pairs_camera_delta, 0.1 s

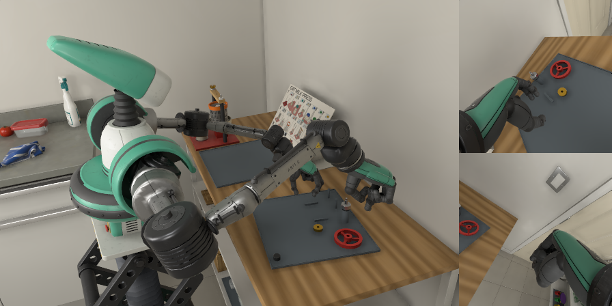R 300 115 815, 9 90 43, 98 -16 13, 0, tips 21 44 80, 17 48 125, 6 44 74, -10 40 66, -23 39 60. L 254 129 1260, 7 89 44, -99 0 17, 42, tips 15 -18 124, 24 -76 125, 6 -75 125, -10 -40 66, -21 -39 59. Base. Camera 816, -8 -89 -44

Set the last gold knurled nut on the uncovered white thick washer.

R: position x=+0 y=+0 z=+0 rotation rx=+0.1 ry=+0.0 rz=+0.0 thumb thumb_x=+0 thumb_y=+0 thumb_z=+0 index index_x=+0 index_y=+0 index_z=+0 middle middle_x=+0 middle_y=+0 middle_z=+0 ring ring_x=+0 ring_y=+0 ring_z=+0 little little_x=+0 little_y=+0 little_z=+0 | L: position x=+22 y=+43 z=-23 rotation rx=+0.0 ry=+0.2 rz=-0.1 thumb thumb_x=+0 thumb_y=+0 thumb_z=+0 index index_x=+0 index_y=+0 index_z=+0 middle middle_x=+0 middle_y=+0 middle_z=+0 ring ring_x=+0 ring_y=-1 ring_z=-1 little little_x=+0 little_y=+0 little_z=+0 | base forward=+0 left=+0 turn_left=+0.0
